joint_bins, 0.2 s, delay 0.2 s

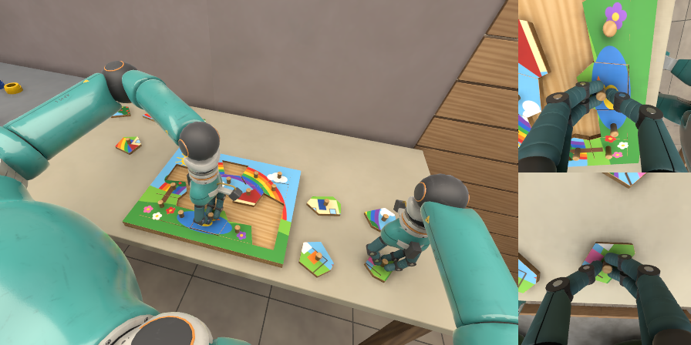R joints 95 96 -57 93 -82 91 -93, 526 -435 786, 0 0 -100, 44 -90 0, 3, tips 0 -11 146, 12 8 147, -12 11 147. L joints 131 38 -76 114 -80 89 -63, 376 -40 798, 0 0 -100, -98 -21 0, 3, tips 0 10 145, 12 -10 146, -12 -10 147. Torso joints 274. Base. Camera 124 -325 1325, 61 37 -70, 57 -82 6

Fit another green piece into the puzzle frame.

128 128 128 128 128 128 128 0 128 128 128 128 128 128 128 128 128 128 128 128 128 128 128 128 2 128 128 128 128 128 128 128 128 128 128 128 128 128
